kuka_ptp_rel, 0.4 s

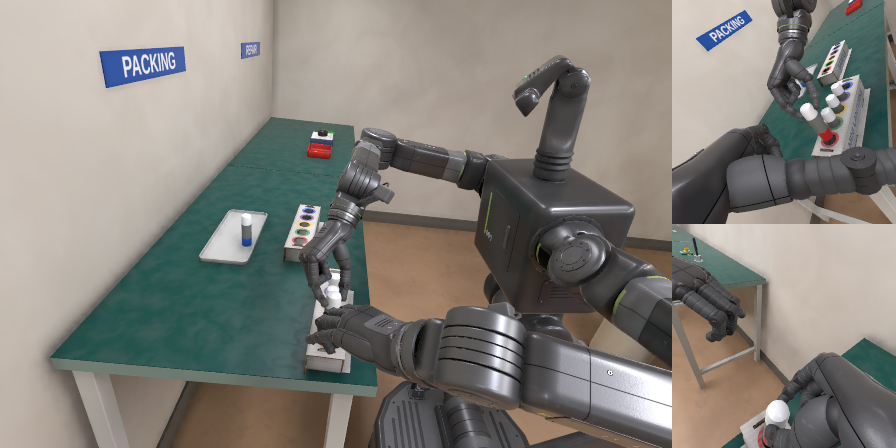R joints 104 6 -89 89 79 -49 66, 462 206 952, -26 39 -88, 84 54 0, 13, tips 16 25 124, 16 62 126, 7 45 63, -10 43 56, -22 42 51. L joints 39 100 -27 111 133 -50 -45, 421 360 967, 16 -19 -97, -63 74 -24, 76, tips 116 9 52, 23 -81 105, 4 -84 112, -13 -79 106, -32 -103 103. Torso joints 200. Base. Camera 479 712 1366, -2 -89 -46, -99 -3 10

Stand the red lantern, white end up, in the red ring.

R: PTP_REL {A1 -1.17, A2 -0.47, A3 -0.32, A4 -1.30, A5 0.52, A6 0.12, A7 -1.17}
R: GRIP(0.0)
L: GRIP(76.8)
